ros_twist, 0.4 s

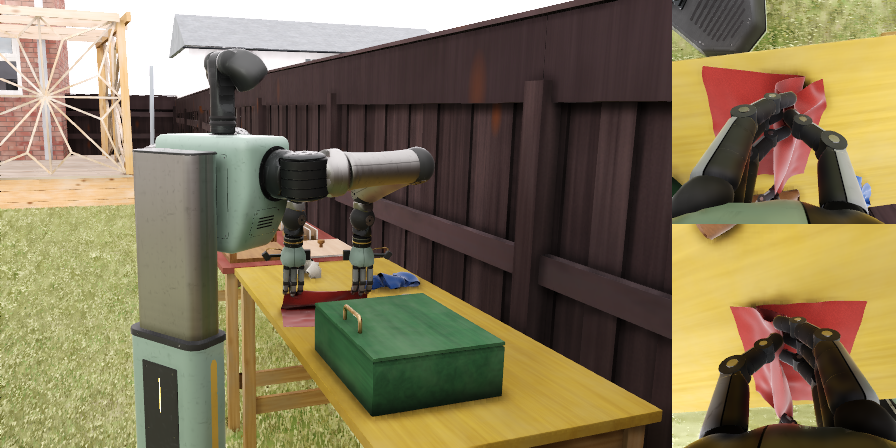R 542 -119 76, 6 5 -100, -75 -66 -8, 0, tips 0 -10 145, 23 -2 145, 0 6 149, -23 -1 145. L 409 48 78, 5 6 -100, 74 67 7, 0, tips 0 8 145, 23 4 145, 0 -8 148, -23 3 145. Base. Camera -1117 -1084 634, 83 53 -18, 54 -84 1

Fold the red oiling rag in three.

right_twist: {linear: {x: -0.069, y: -0.061, z: -0.028}, angular: {x: 0.05, y: -0.05, z: 0.01}}
right_gripper: {position: 0.000}
right_thumb: {thumb_x: 0.000, thumb_y: 0.000, thumb_z: 0.000}
right_index: {index_x: 0.000, index_y: 0.000, index_z: 0.000}
right_middle: {middle_x: 0.000, middle_y: 0.000, middle_z: 0.000}
right_ring: {ring_x: 0.000, ring_y: 0.000, ring_z: 0.000}
left_twist: {linear: {x: -0.065, y: -0.060, z: -0.030}, angular: {x: 0.04, y: -0.06, z: -0.02}}
left_gripper: {position: 0.000}
left_thumb: {thumb_x: 0.000, thumb_y: 0.000, thumb_z: 0.000}
left_index: {index_x: 0.000, index_y: 0.000, index_z: 0.000}
left_middle: {middle_x: 0.000, middle_y: 0.000, middle_z: 0.000}
left_ring: {ring_x: 0.000, ring_y: 0.000, ring_z: 0.000}
cmd_vel: {linear: {x: 0.000, y: 0.000}, angular: {z: 0.000}}
